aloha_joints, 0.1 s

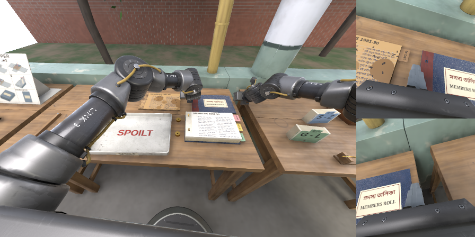R joints 100 33 -120 78 -33 -19 -50, 781 -303 49, 73 3 -68, 5 -100 0, 0. L joints 99 -9 -122 56 -52 -20 -17, 766 1 49, 73 4 -68, 5 -100 0, 0. Torso joints 623. Base. Head 6 46. Camera 130 8 501, 69 7 -72, 10 -99 0
[1.728, -0.163, -2.121, 0.986, -0.908, -0.343, -0.305, 0.00, 1.748, 0.581, -2.098, 1.353, -0.572, -0.323, -0.869, 0.00, 0.623, 0.000, 0.000, 0.000, 0.101, 0.799]

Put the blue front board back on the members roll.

[1.692, -0.175, -2.135, 0.961, -0.885, -0.357, -0.312, 0.00, 1.712, 0.576, -2.102, 1.339, -0.539, -0.337, -0.882, 0.00, 0.623, 0.000, 0.000, 0.000, 0.100, 0.799]
